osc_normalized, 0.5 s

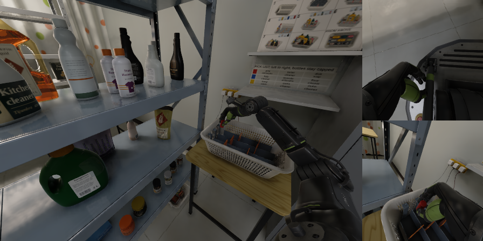R 517 -547 942, 29 20 -93, 85 -51 16, 12, tips 15 33 124, 24 59 125, 6 62 124, -10 43 56, -22 42 51. L 61 180 319, -30 -48 -82, -74 -43 52, 17, tips 15 -30 124, 23 -62 125, 6 -63 125, -10 -41 66, -21 -39 60. Base. Head -29 29. Camera 98 -46 1286, 77 -42 -48, -48 -88 0

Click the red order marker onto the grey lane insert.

[0.339, -0.224, -0.033, -0.017, 0.039, -0.570, 0.99, 0.000, 0.000, 0.000, 0.000, 0.000, 0.000, 0.000, 0.000, 0.000, 0.000, 0.000, 0.000, 0.000, 0.000, 0.000, 0.000, 0.000, 0.000, 0.000, 0.000, 0.000, 0.64, 0.000, 0.000, 0.000, 0.000, 0.000, 0.000, 0.000, 0.000, 0.000, 0.000, 0.000, 0.000, 0.000, 0.000, 0.000, 0.000, 0.000, 0.000, 0.000, 0.000]
